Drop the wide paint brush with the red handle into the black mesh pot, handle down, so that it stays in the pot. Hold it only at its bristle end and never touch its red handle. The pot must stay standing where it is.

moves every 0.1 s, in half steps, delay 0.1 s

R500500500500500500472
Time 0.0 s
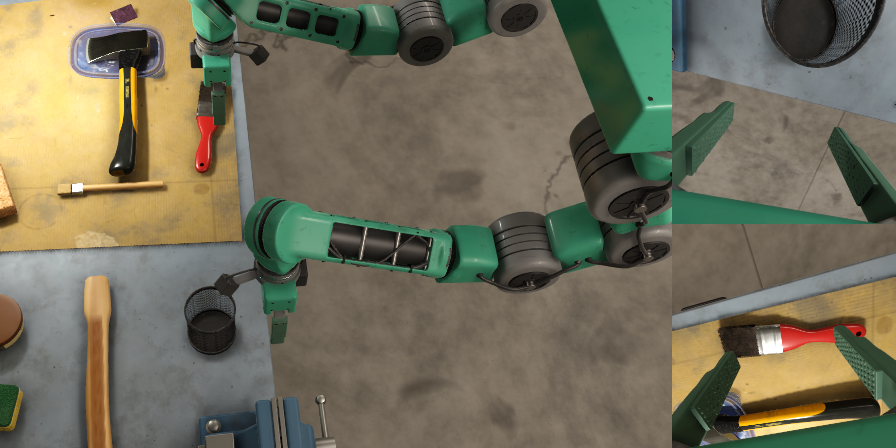C559 R474787489500600500514500401104e565744502 L505787381500600500486500599104e597744388

R499496504500494500500 L509500497
R496492512500486502500 L523500494
R493488519499472504500 L545500487
R492488523499458506500 L564500482
R490490525497446506500 L577500474
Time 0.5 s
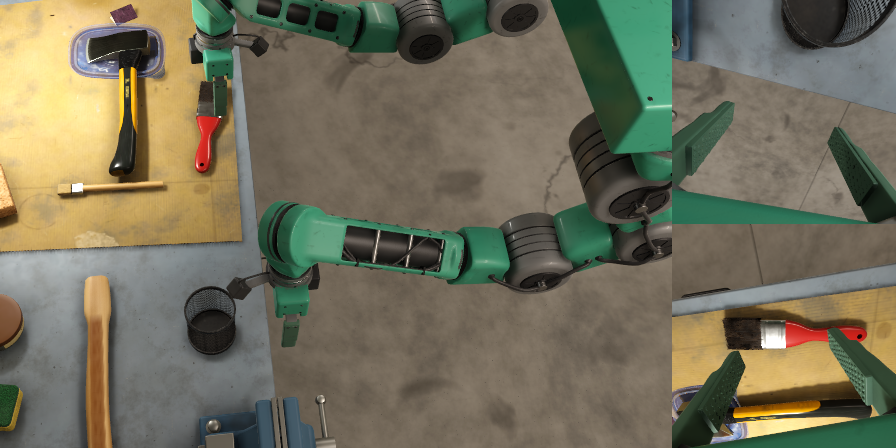C559 R473785492498600499527500404086e565744503 L511787379500600500487500599104e601744388

R490492527497438508500 L584500467
R489494529497434508500 L583502463
R491498529495434507500 L580502458
R490506527493434505500 L579502452e559498522
R490514523493434505500 L575500447
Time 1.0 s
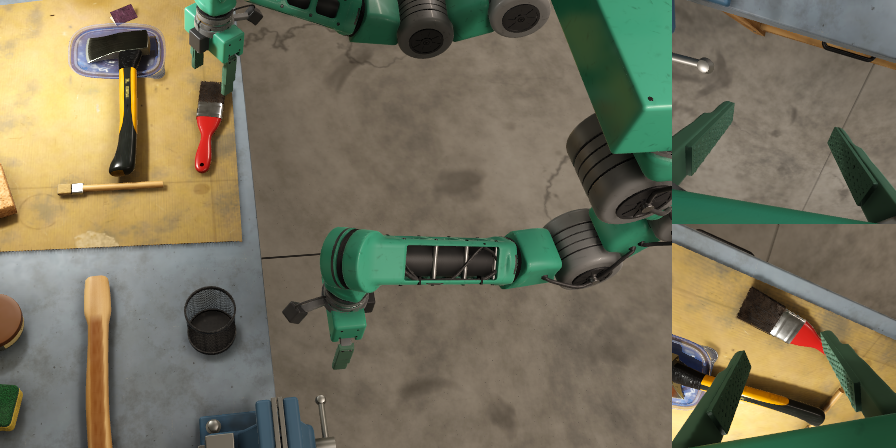C559 R470784499494600493574500433076e566743505 L531787370499600500487500599104e620744391

R493522517493432505500 L572500443
R497528508493432505500 L568500440
R500532502493436503500e495492505 L563500437
R501534496494444501500 L557500436
R499534496496460501500 L545500444
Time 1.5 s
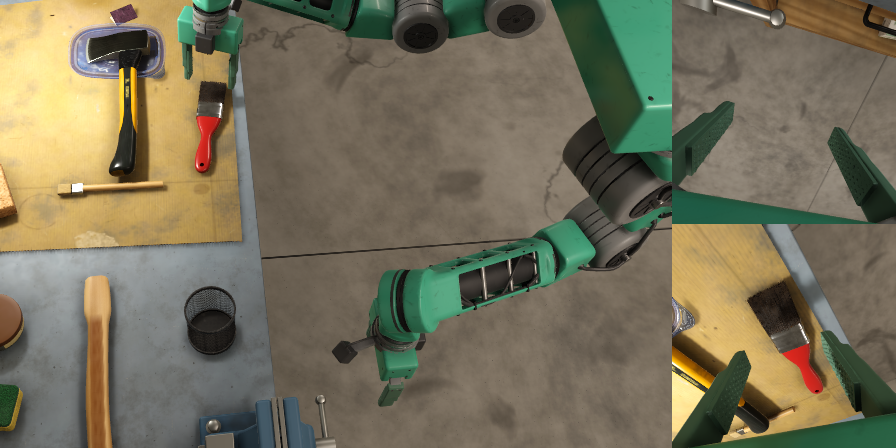C559 R469790501498599485599500484076e564742507 L549787355500600500486500599104e630742399

R501538494498480502500 L531504458
R501528494 L518500475
R501514496500500500500
hold
hold
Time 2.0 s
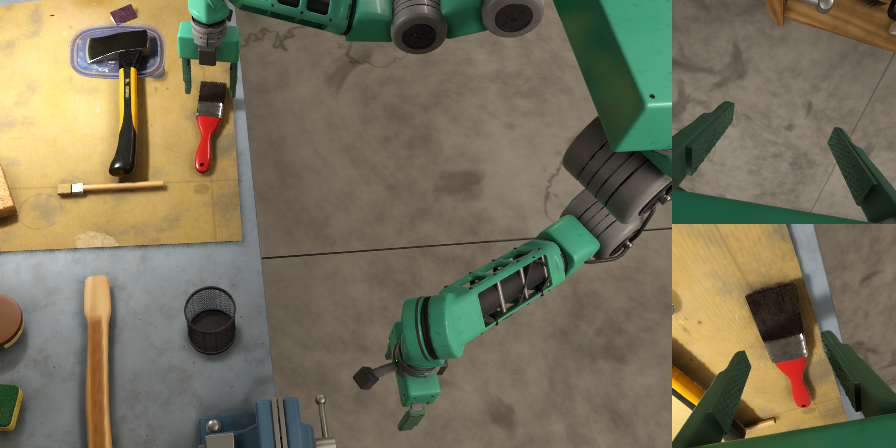C559 R469797500500598483600500498076e564743507 L555787348500600500487500599104e630741403

hold
R500516498
R501534496
R501544494
R501536494
R499522496
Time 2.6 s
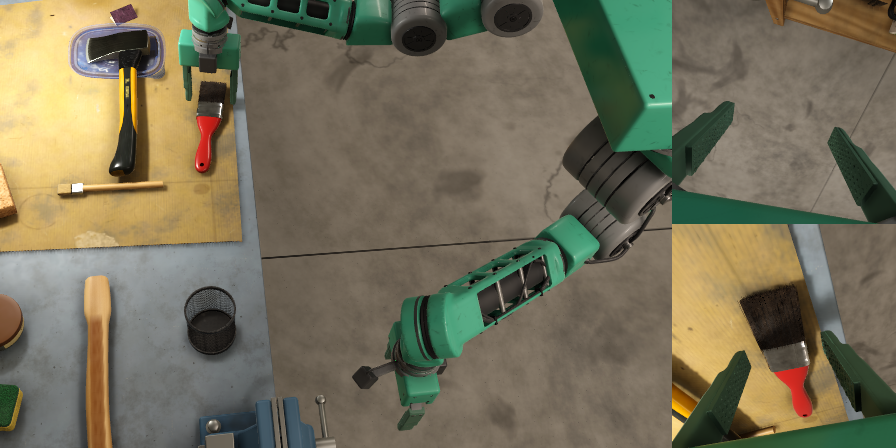C559 R469802500500598483600500498076e564744507 L555787348500600500486500599104e630741403

R500510500
hold
hold
hold
R500500500500502500462
hold
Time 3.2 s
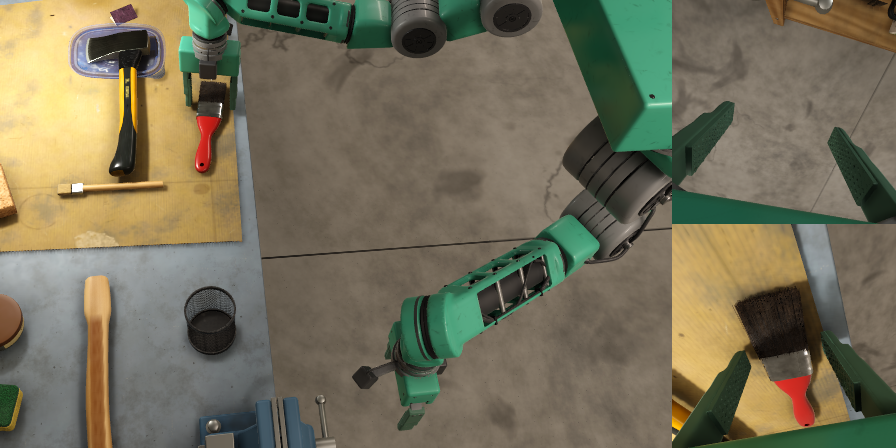C559 R469805499500598483600500498076e564745507 L555787348500600500486500599104e630741403

R500500500500500500500
hold
hold
hold
hold
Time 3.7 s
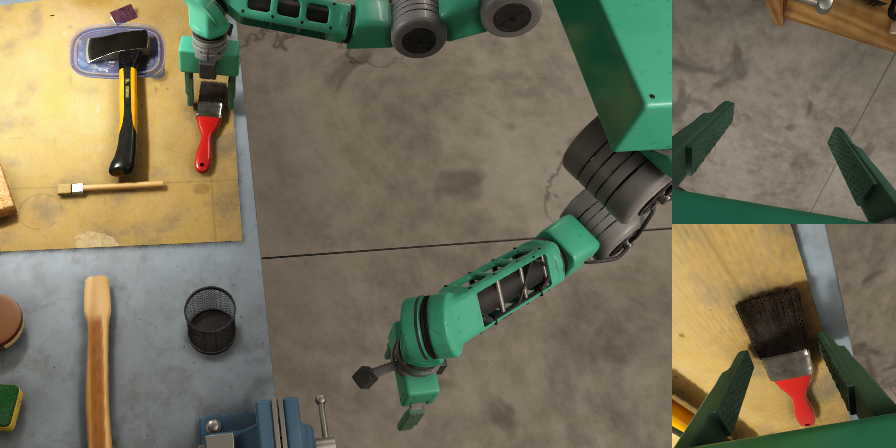C559 R469805499499598483600500497065e564745507 L555787348500600500486500599104e630741403

hold
hold
hold
hold
hold
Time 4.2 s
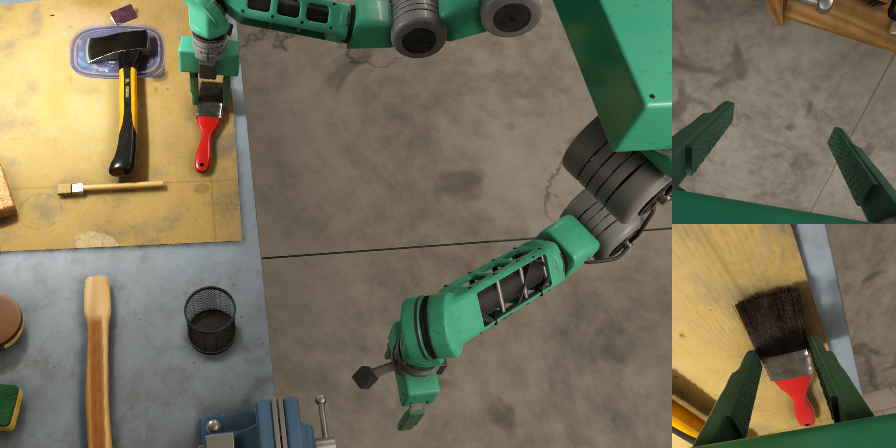C559 R469805499499598483600500497049e564745507 L555787348500600500486500599104e630741403

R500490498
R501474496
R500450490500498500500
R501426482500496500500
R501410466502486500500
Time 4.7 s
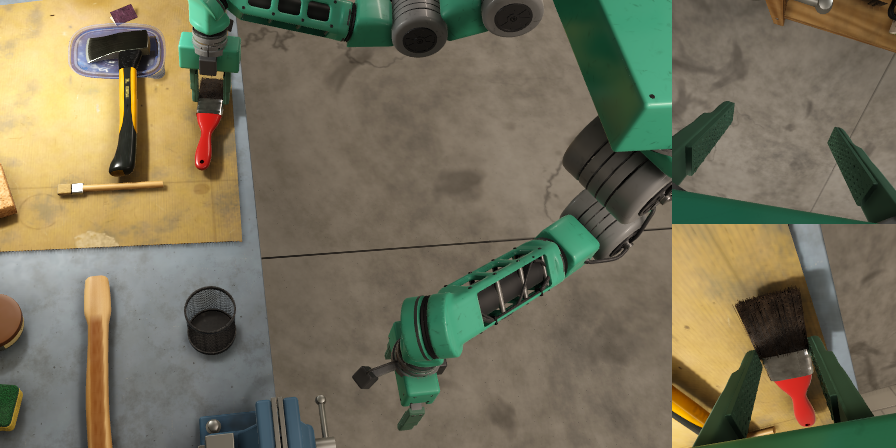C559 R469800498499599483600500497049e564744507 L555787348500600500486500599104e630741403

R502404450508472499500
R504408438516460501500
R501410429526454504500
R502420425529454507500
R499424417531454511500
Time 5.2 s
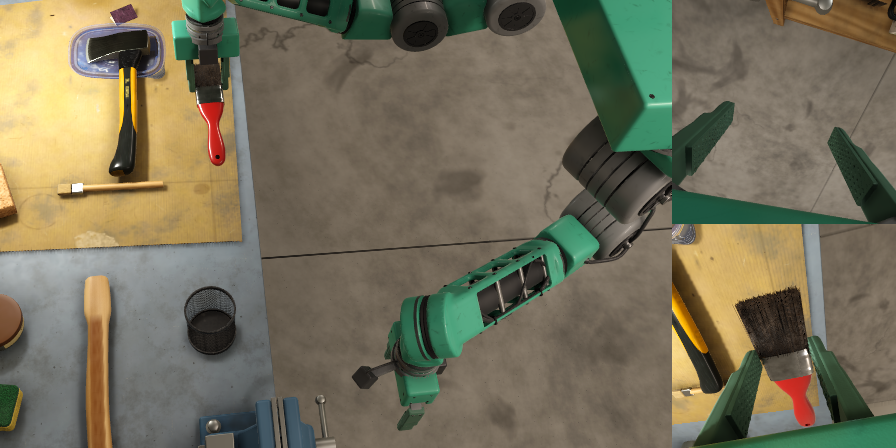C559 R470777486501600494597500523049e561735502 L555787348500600500486500599104e630741403

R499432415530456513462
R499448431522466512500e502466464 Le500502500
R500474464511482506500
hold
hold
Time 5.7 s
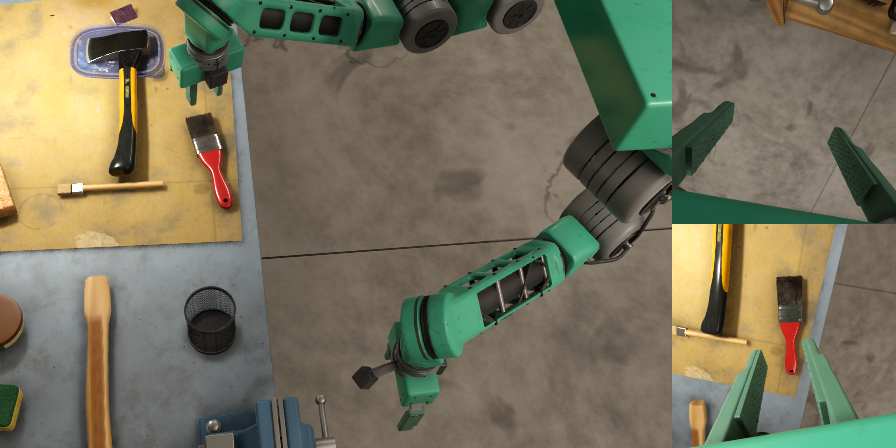C559 R470762468491599514585500553037e560726493 L554787348500600500487500599104e630741403

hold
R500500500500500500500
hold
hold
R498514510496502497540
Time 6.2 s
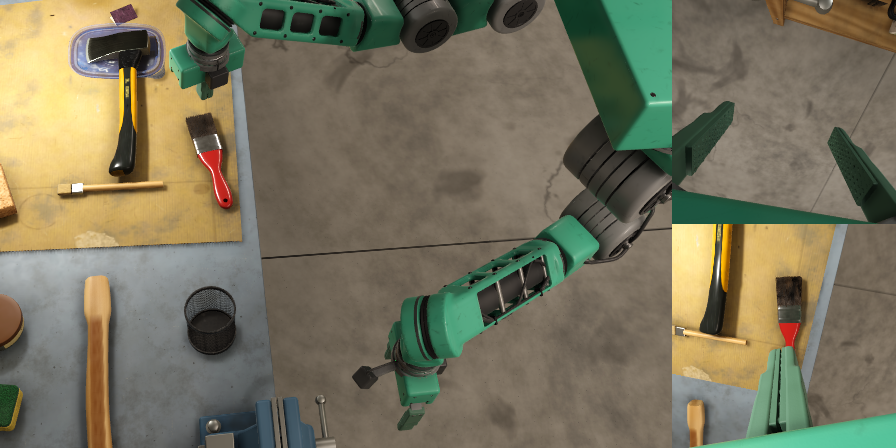C559 R470763468491599514585500553000e560727493 L555787348500600500486500599104e630741403

R494530523493506495540
R492554537485512492540
R489568541478516488540
R491584543472520485540
R490588537470520487540
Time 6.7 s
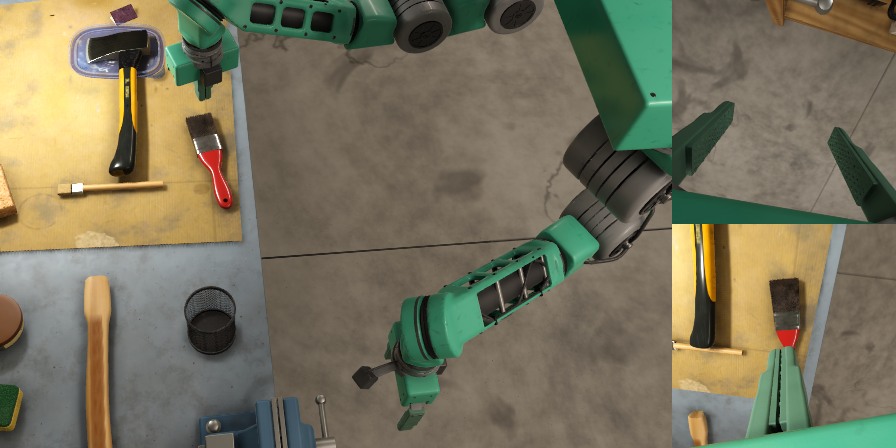C559 R469772475497600505589500546002e559731496 L555787348500600500486500599104e630741403

R495586521473518490540
R501582506477514492540
R503564496486508496540
R503548494494504499540
R501526494
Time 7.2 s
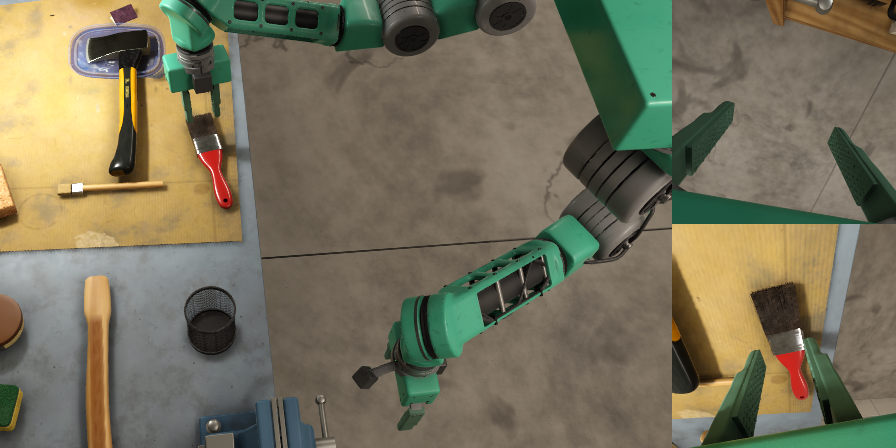C559 R468793479506599484594500534045e558739501 L555787348500600500486500599104e630741403

hold
R500500500
hold
hold
R500518498
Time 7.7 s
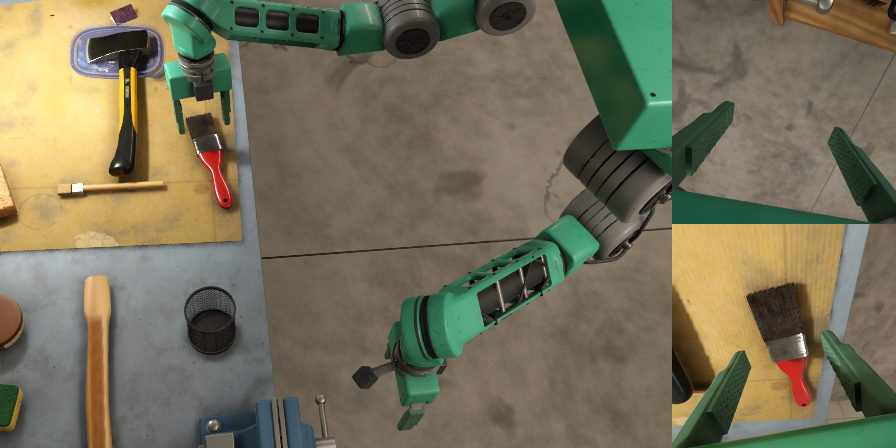C559 R468796479505598483594500533076e558740501 L555787348500600500486500599104e630741403

R503536496
R505544495500502498500
R503538494
R499522496
hold
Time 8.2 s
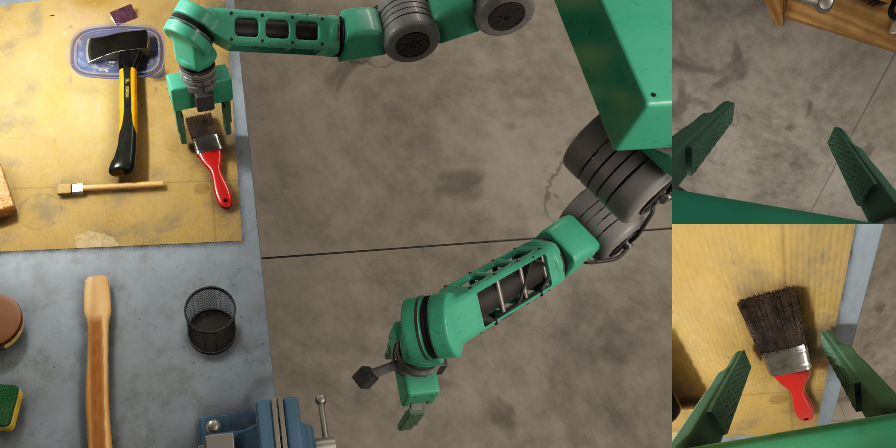C559 R468804478506598483595500532076e558742501 L555787348500600500486500599104e630741403

R500500500
hold
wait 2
R500500500500500500462
hold
hold
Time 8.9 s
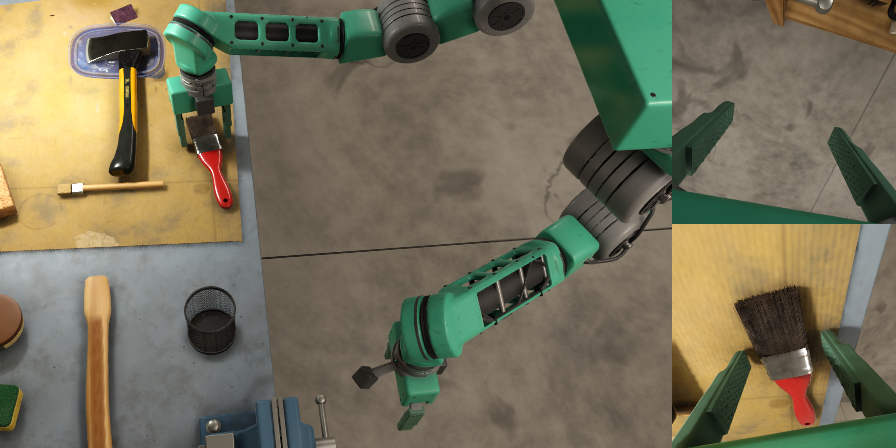C559 R468805478506598483595500532076e558742501 L555787348500600500486500599104e630741403

hold
hold
hold
hold
hold
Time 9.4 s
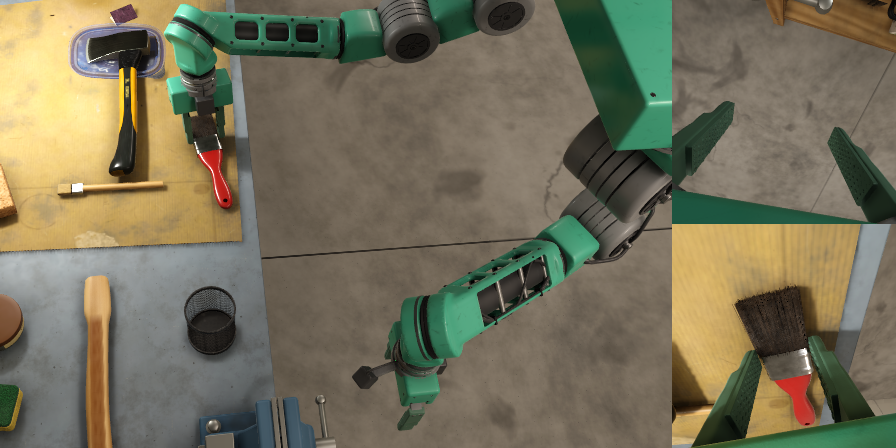C559 R468805478506598483595500532050e558742501 L555787348500600500486500599104e630741403

hold
hold
R500496500
R500482500
R498464498
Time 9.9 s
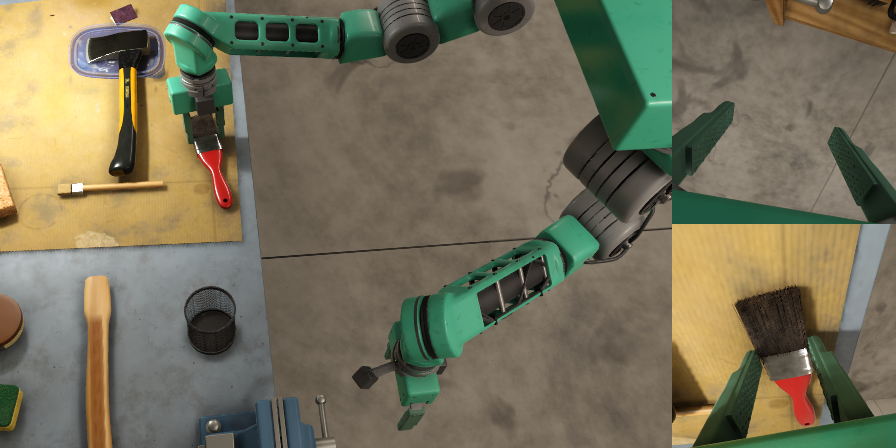C559 R469805478506598484595500532049e558742501 L555787348500600500486500599104e630741403

R498440489500498500500
R501422478502494500500e495470493 Le500502500
R501408466506482503500
R503404454510468504500
R503408444519460509500
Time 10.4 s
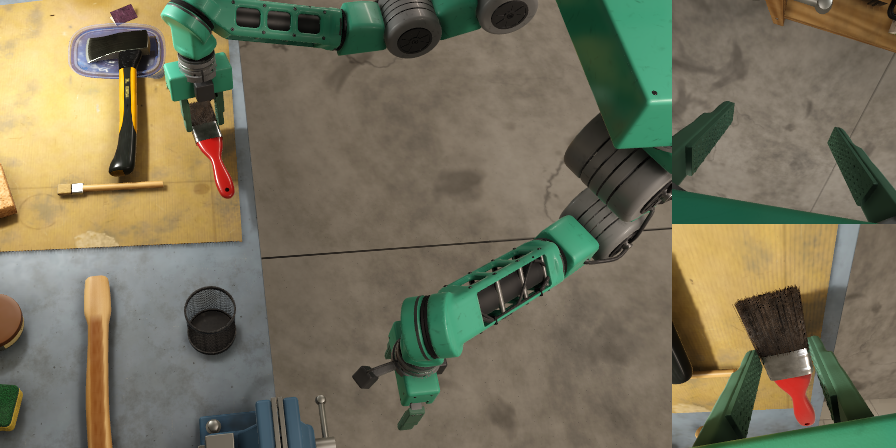C559 R469789474505599486593500538049e558737499 L555787348500600500486500599104e630741403

R500410437526458516500
R499418431527458521500
R498422425527458521500
R497426418526458524500
R495432414524460526500
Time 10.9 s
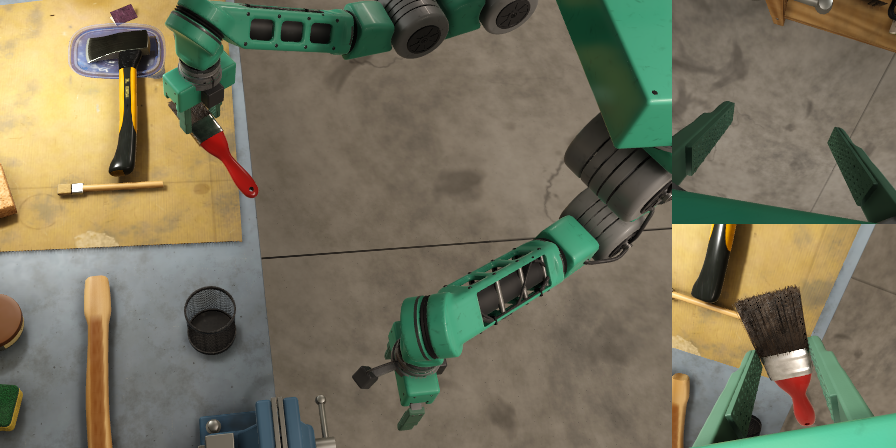C559 R469767458493600507573500568049e557728490 L555787348500600500486500599104e630741403

R494436410520460527500
R495440406518460527500
R494444400516460529500
R494448396515460531500
R495452394511460532500
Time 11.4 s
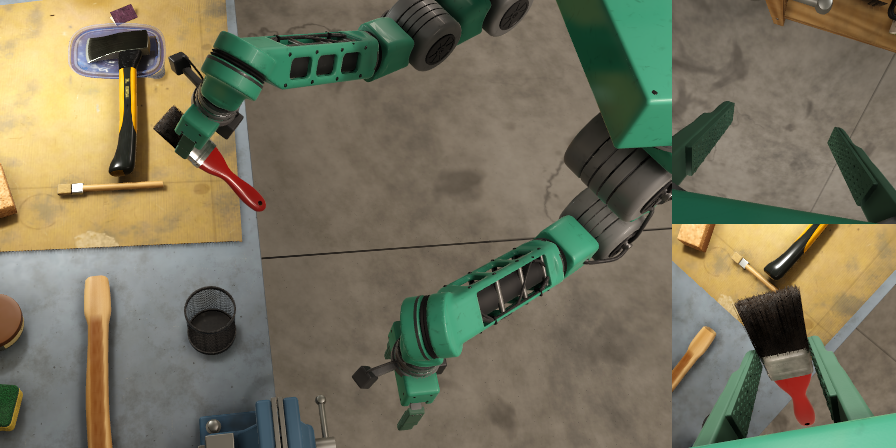C559 R467751434465592518544500590049e560723478 L555787348500600500486500599104e630741403

R496456388508460536500
R496462384506458537500
R497468382504456537500
R497474380502454539500
R497482382498456538500
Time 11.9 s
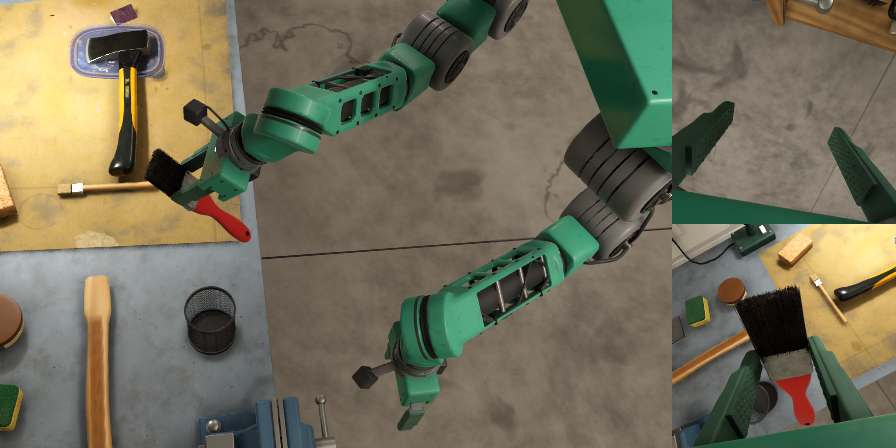C559 R466740405435575506510500600049e565725469 L555787348500600500486500599104e630741403

R500492389497460534500
R501498405496468526500
R501506427496478515500
R499510453
R500508478500496502500
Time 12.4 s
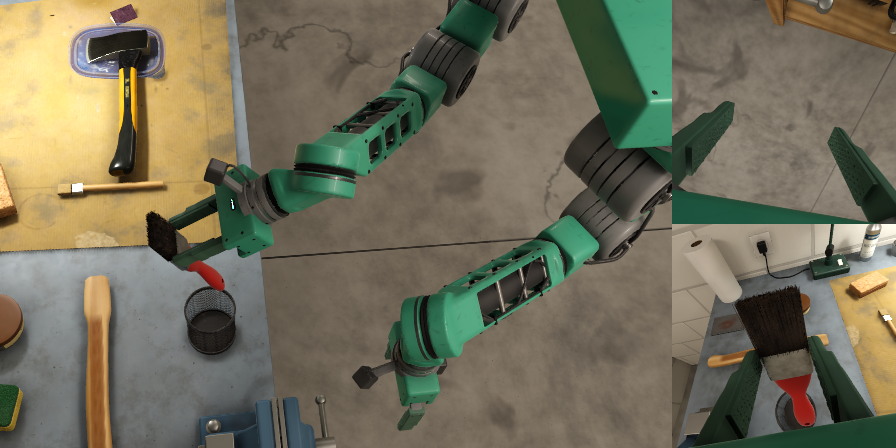C559 R467738379419556483479500598049e568730465 L555787348500600500486500599104e630741403

hold
hold
hold
hold
R500500500
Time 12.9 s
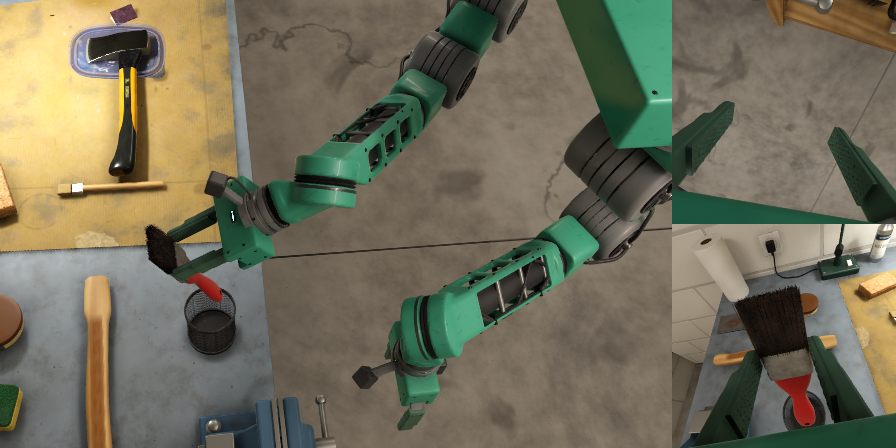C559 R467739376419556481477500597049e568730464 L555787348500600500486500599104e630741403

R500502498
R499516496
R499534492
R499556494
R501568496
R500578500
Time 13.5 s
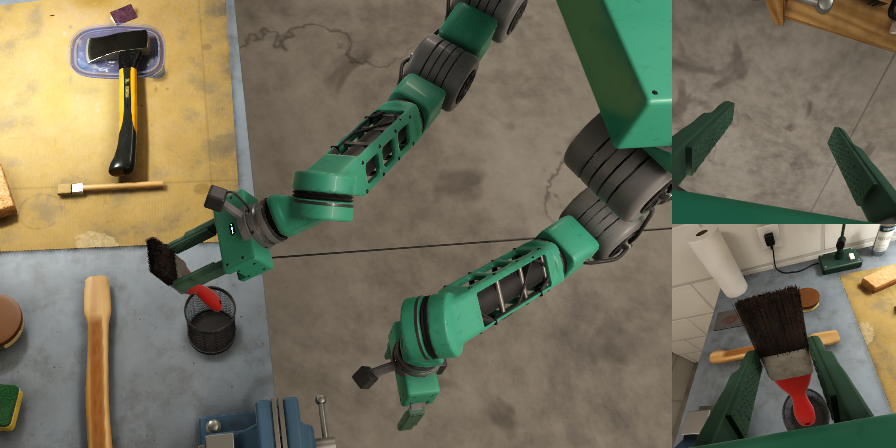C559 R466747375419556482477500597049e568731464 L555787348500600500486500599104e630741403

R500580500
R500574500
R500566500
R502552500
R502540502
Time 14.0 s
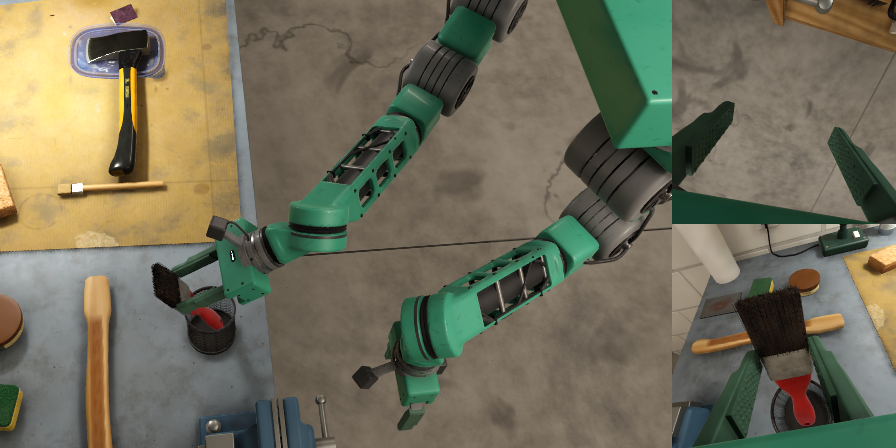C559 R466766375419556482477500597049e569736466 L555787348500600500486500599104e630741403

R500520500
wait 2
R500500500
hold
R500500500500500500525
hold
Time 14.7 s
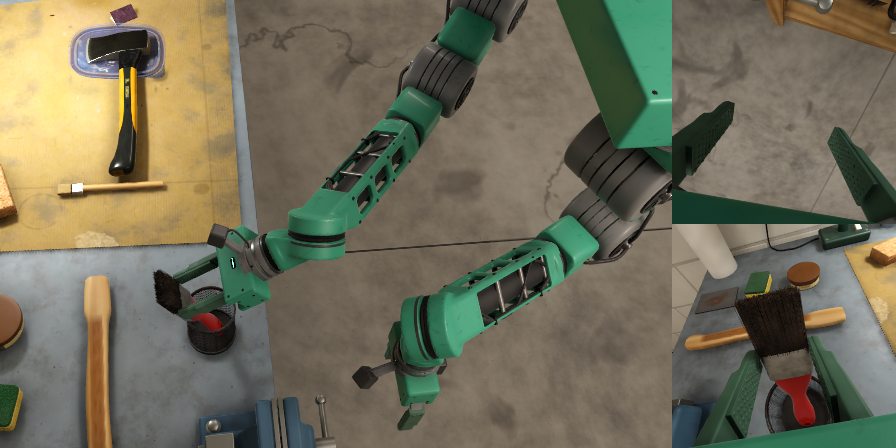C559 R466770375419556481477500597049e569738466 L555787348500600500486500599104e630741403

hold
hold
hold
hold
hold
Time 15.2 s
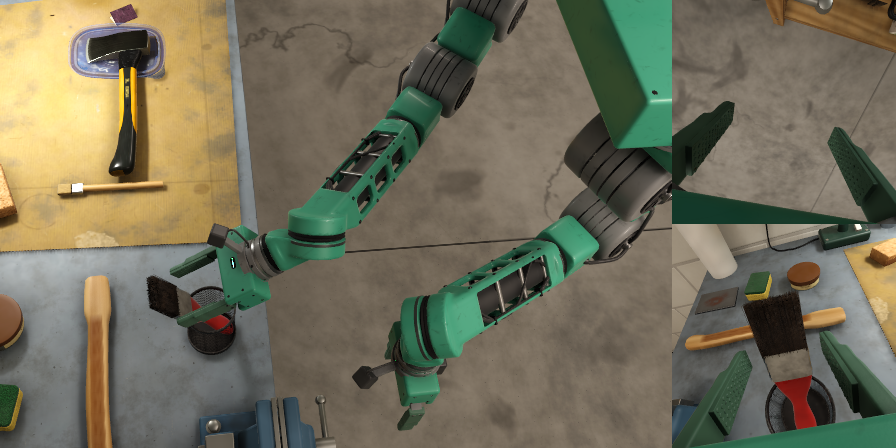C559 R466769375419556481477500597074e569738466 L555787348500600500486500599104e630741403

hold
R506496501500500500530
R514486504
R525472506
R537456508
R547442510
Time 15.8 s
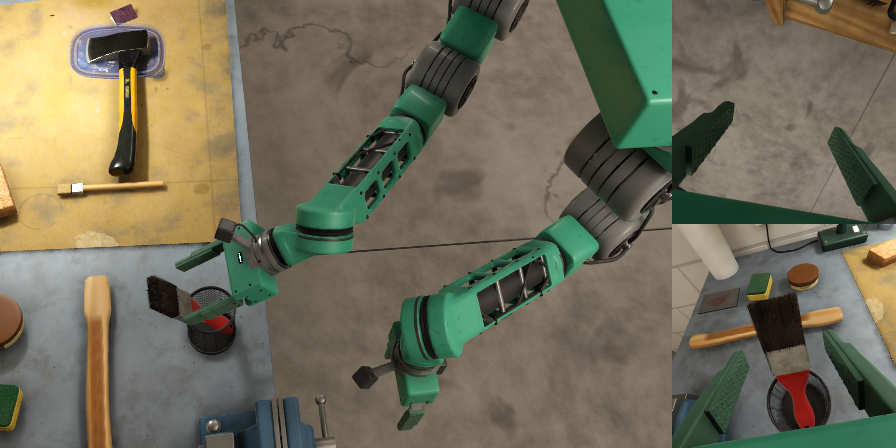C559 R470766376419556481477500597084e571738467 L555787348500600500486500599104e630741403

R553434512
R549434512
R545434509
R535444508
R523460506
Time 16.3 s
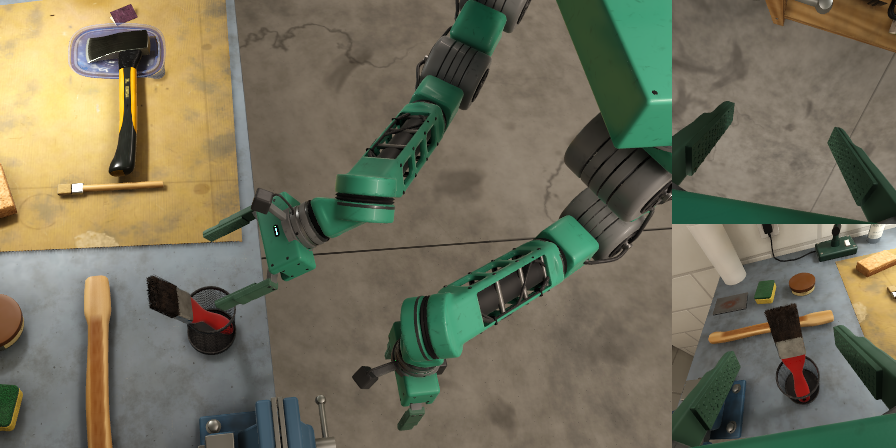C559 R482749379419556481477500597104e576738471 L555787348500600500486500599104e629741403

R514474504
hold
hold
hold
hold
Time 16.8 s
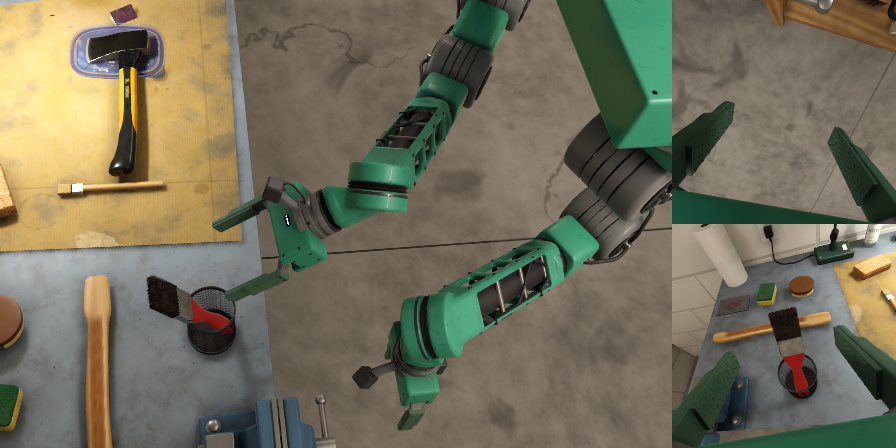C559 R485745379419556481477500597104e577738472 L555787348500600500486500599104e630741403

hold
hold
hold
hold
hold
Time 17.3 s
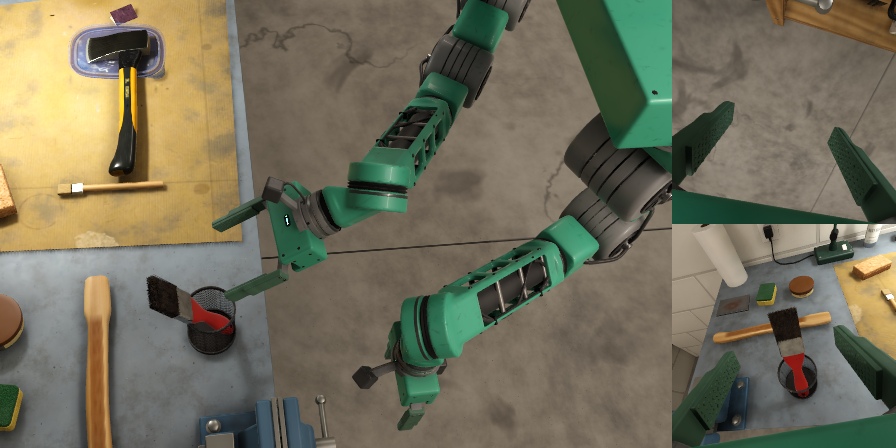C559 R485745379419556481477500597104e577737472 L555787348500600500486500599104e630741403

done
